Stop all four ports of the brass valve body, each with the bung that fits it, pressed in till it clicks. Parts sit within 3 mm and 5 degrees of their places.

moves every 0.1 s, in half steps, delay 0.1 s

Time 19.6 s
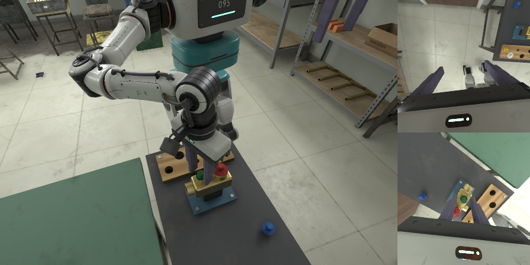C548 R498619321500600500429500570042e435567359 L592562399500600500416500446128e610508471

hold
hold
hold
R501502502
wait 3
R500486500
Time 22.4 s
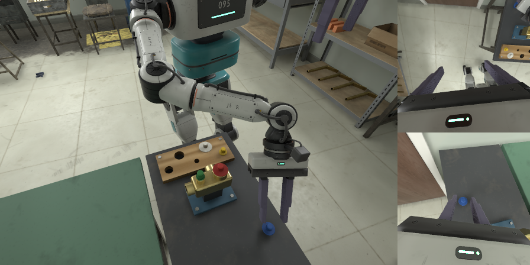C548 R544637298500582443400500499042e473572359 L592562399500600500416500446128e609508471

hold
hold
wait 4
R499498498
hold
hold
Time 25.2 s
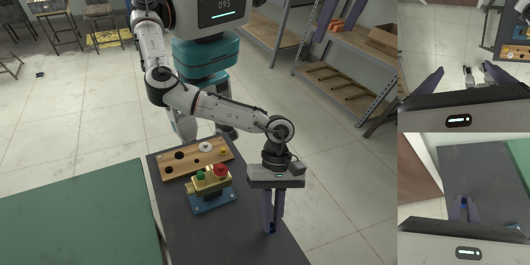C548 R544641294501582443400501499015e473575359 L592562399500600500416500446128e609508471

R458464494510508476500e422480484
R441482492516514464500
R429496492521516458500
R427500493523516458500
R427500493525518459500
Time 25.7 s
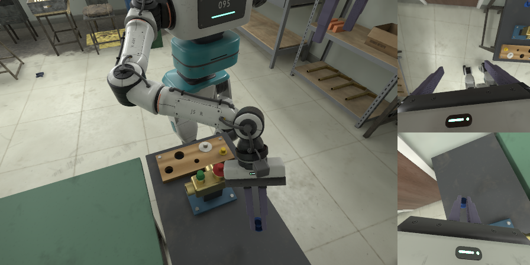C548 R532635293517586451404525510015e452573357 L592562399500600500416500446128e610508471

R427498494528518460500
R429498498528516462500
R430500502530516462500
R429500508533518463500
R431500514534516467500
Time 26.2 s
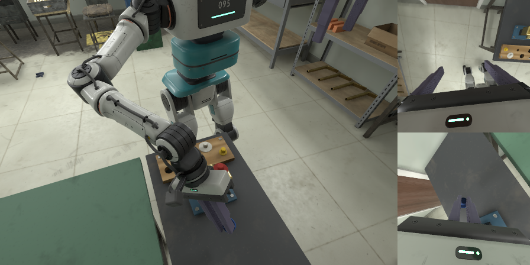C548 R510634292545584471425554538015e423575365 L592562399500600500416500446128e610508471

R433500520536514468500
R435500526538514468500
R436498531540514472500
R437498535542514473500
R438498537545512474500e478496517
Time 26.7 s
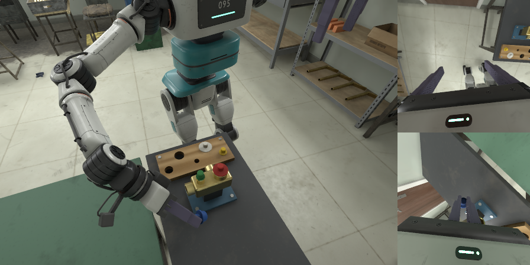C548 R493634298564576489446555564015e413576370 L592562399500600500416500446128e610508471

R441498539545510474500
R443498540543508477500
R451498540540506480500
R475498535531504486500
R500498529522502491500
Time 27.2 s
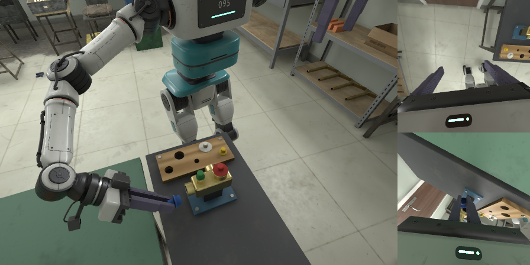C548 R476634309580558511465532588015e409577374 L592562399500600500416500446128e610508471

R517500522513502496500
R522500517506500498500
R515500508
hold
hold
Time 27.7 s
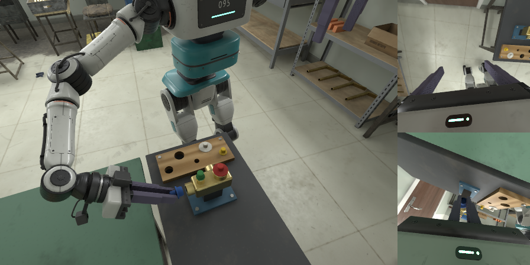C548 R480633313582555515466526590015e409578374 L592562399500600500416500446128e610508471

hold
hold
R507502502
R513502502
R514500504
R512500505
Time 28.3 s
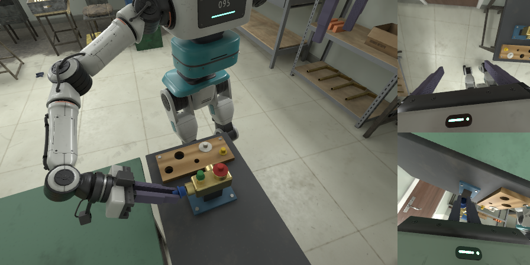C548 R482634314582555515466526590015e409578374 L592562399500600500416500446128e610508471

R512500505
R516500506
R528500510
R538498516501496498500
R548498521504494493500
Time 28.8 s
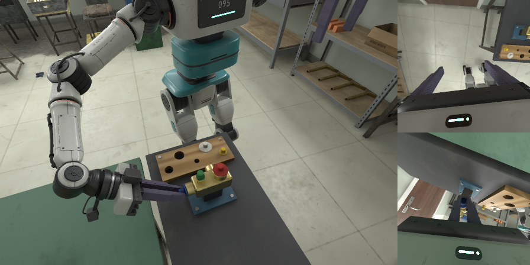C548 R485634315582556515466526590015e408578375 L592562399500600500416500446128e609508471

R562496527505492490500
R565496529504492493500 L507502502
R564496527 L509502503
hold
hold
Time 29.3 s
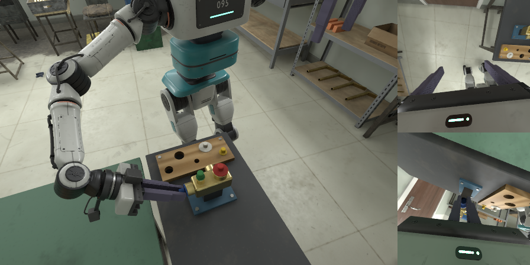C548 R486634315582555516466525591015e409579375 L591562398501600500416501446128e609508471

R543498518503494495500
R524498510499496498500
R507498504499498498500
R495500497498500501500 L502502499
R493500496
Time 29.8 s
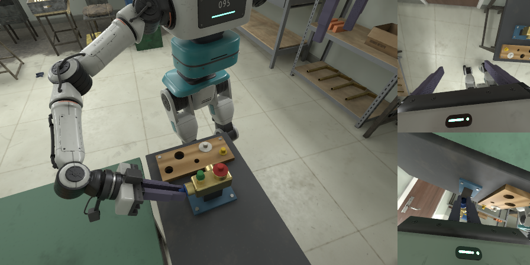C548 R486634315582555516466525591015e409579375 L593562399500600500416500446128e610508471

R493500496 L497500497
R491500497 L497500497
hold
R491500497499500502527
R491500497
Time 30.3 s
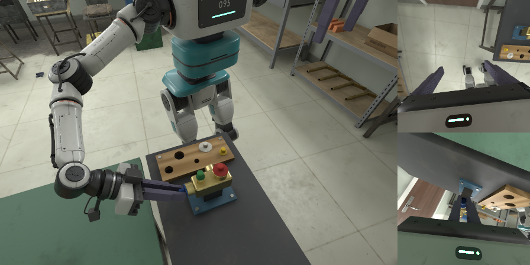C548 R486634315582555515466526590015e409579375 L593563399500600500416500446128e609508470

R493500496
L501500502
R493500498
R500500500500500500500
hold
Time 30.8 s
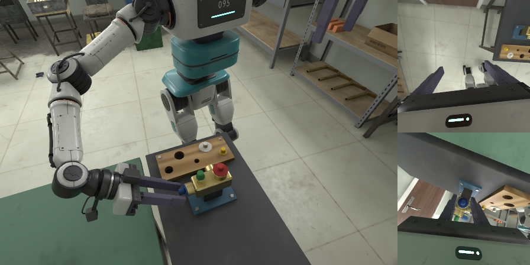C548 R485634315582556515466526591042e408578375 L592563399500600500416500446128e610508471

R500500500
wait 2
R486494496
R474488495
R468480505502500499500
R475472520504500499500
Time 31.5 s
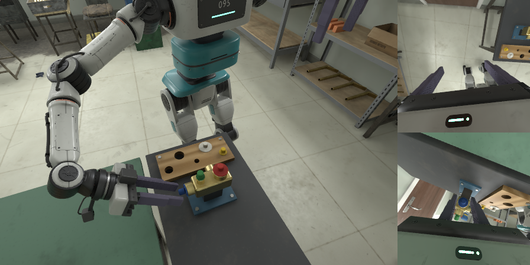C548 R481632315582555515466526591042e407577376 L592563399500600500416500446128e610508471

R491462548508502498500
R510452574512504497500
R523448591513504496500
R531452597515502494500
R547470596517502493500
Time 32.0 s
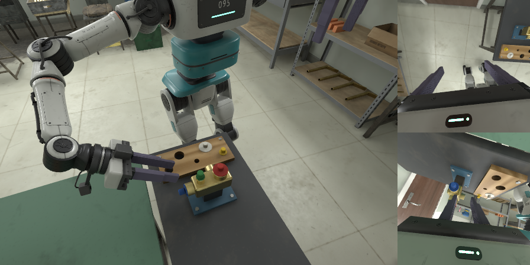C548 R482620332584552517469518593042e394562386 L592563399500600500416500446128e610508471

R563492592519502494500 L500500500
R576518580519502494500
R582536565515502495500
R581546553513502496500
R573546543512502497500
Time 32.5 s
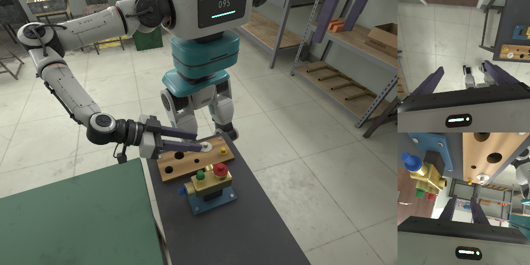C548 R499622352586546522472506596042e393562387 L592563399500600500416500446128e610508471

R560546532508502498500e522542481
R545544524506502498500e520534484
R529534512502500499500
R516526506
R509514502
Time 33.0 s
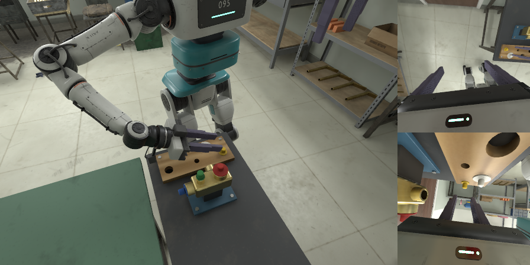C548 R514633360587542524473500596042e399573382 L592563399500600500416500446128e610508471

hold
hold
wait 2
R504508501
R509518503
R518528505
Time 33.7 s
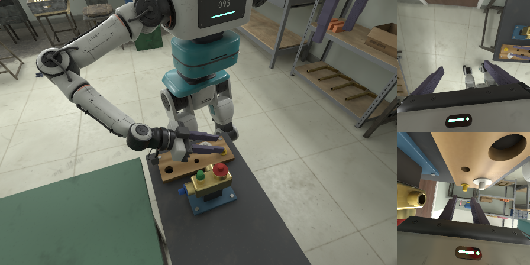C548 R515636361587542524473500596042e400575382 L592562399500600500416500446128e610508471

R522534504
R520532504
R512522505500500500460
R507512502500500500460
R504506501500500500460
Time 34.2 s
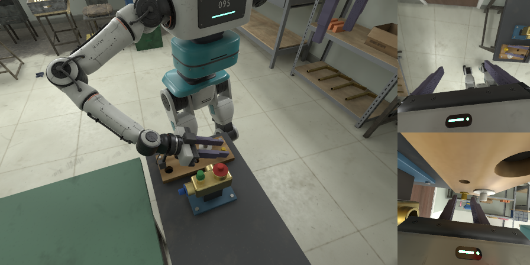C548 R520644362587542525473500596042e404582380 L592563399500600500416500446128e610508471

R500502500500500500462
hold
hold
R500500500
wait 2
R500486500
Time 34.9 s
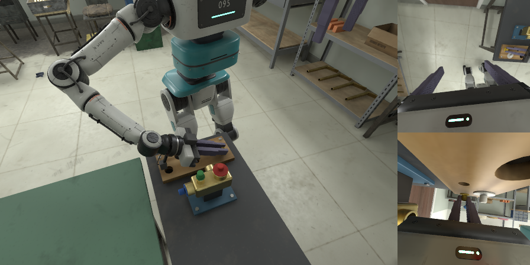C548 R520644362587542525473500596015e404582380 L592563399500600500416500446128e610508471

R500468500498500501500
R495454497487498500500
R490452495474494497500
R486464494462490497500
R483478492455488497500
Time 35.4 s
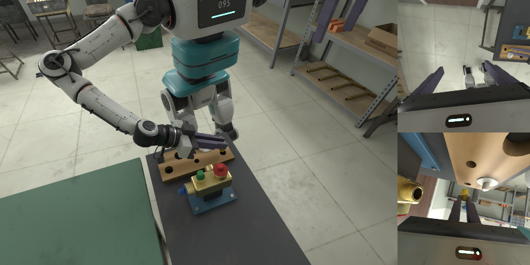C548 R518635361587545521470513595015e400576381 L592563399500600500416500446128e610508471

R481490491453486497500
R481496491452486500500
R481498491452486502500
R479500492453486504500
R479500492455484503500
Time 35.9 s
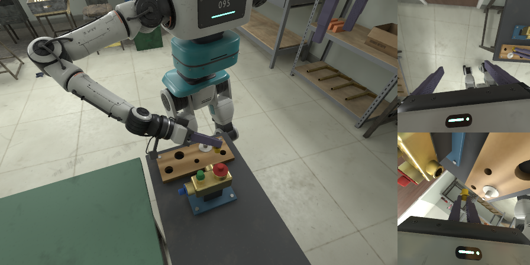C548 R513632359585551510459552575015e396568384 L592563399500600500416500446128e610508471

R481500491455484503500
R481502491454484505500
R481502491454484505500
R480500489454482507500
R480500489457482509500
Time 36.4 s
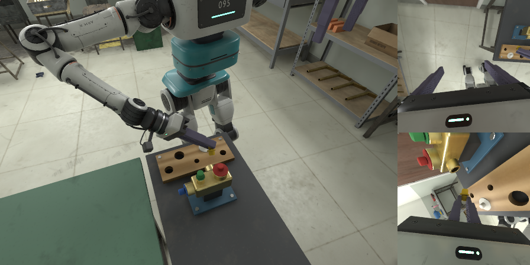C548 R507633356582558498446577534015e392560388 L592563399500600500416500446128e610508471

R480500489457482509500
R480502487455482511500
R481502487456480513500
R482500480458480513500
R488500472464484511500
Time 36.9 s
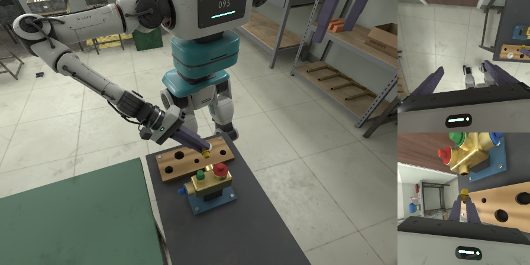C548 R502633352577563487436576491015e391555390 L592563399500600500416500446128e610508471

R494500466471486509500
R501500468483492505500
R507500473492498502500
R506500486
hold
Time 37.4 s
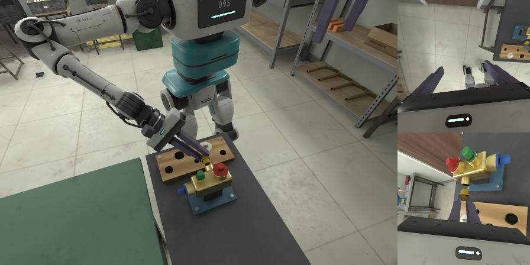C548 R502633345575564483434571475015e392558389 L592563399500600500416500446128e610508471

R500500500500500500500
hold
hold
R502500493
R504502486
R506502484
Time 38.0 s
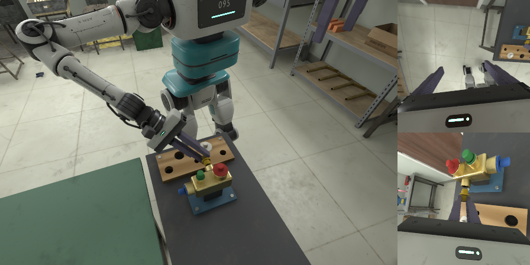C548 R503633344575564483434571475015e392559388 L592562399500600500416500446128e610508471

R504500486
R504498486
R506498486
R508496477498500499500
R509494466495502497500
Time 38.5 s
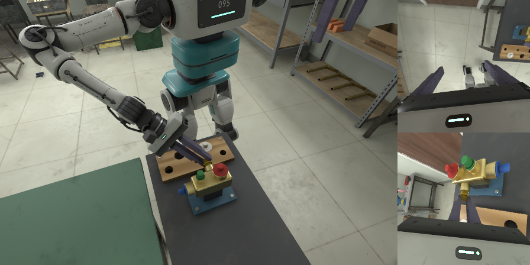C548 R504633341575565484434571475015e393562387 L592562399500600500416500446128e610508471

R511490459493504496500
R513486452490506495500
R513484452489508493500
hold
hold
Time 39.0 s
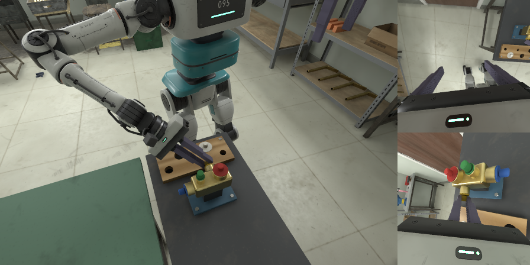C548 R505633339575564484434571475015e394564386 L592562399500600500416500446128e610508471

R507490473493504496500
R502494487496502499500
R501496496
R499500504498502501500
R497500505
hold
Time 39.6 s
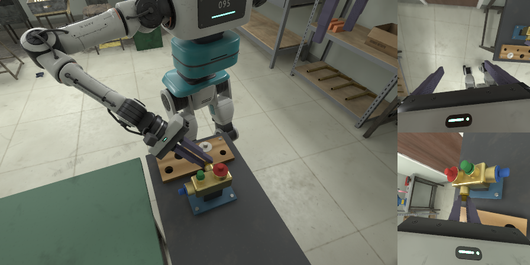C548 R505633339575564483434571475015e393563386 L592563399500600500416500446128e610508471

hold
R499500504500500500527
R499500502
hold
hold
hold
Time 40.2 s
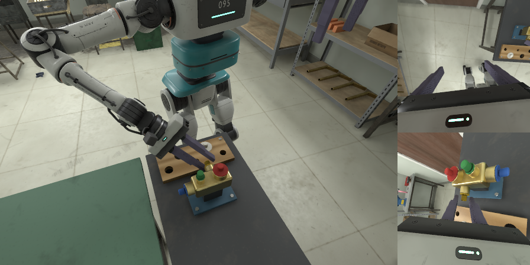C548 R504633340575564483434571475042e393563387 L592562399500600500416500446128e610508471

hold
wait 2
R492494509
R484486517
R478470523
R476450524
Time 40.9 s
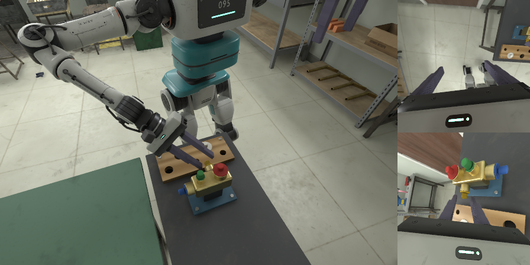C548 R502631342575564483434571475042e391557389 L592563399500600500416500446128e610508471

R484428515
R495412506e489464526
R501416502
R502428499
R502452499
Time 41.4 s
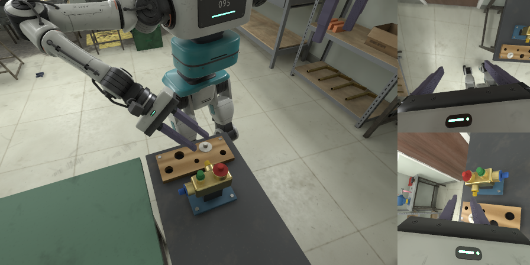C548 R499612345575564483434571475042e388547395 L592562399500600500416500446128e610508471

R500470500
R500486500
hold
hold
hold
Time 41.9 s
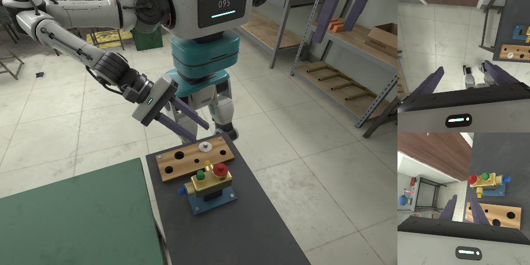C548 R499605345575564483434571475042e388545397 L592563399500600500416500446128e610508471

hold
hold
hold
hold
hold
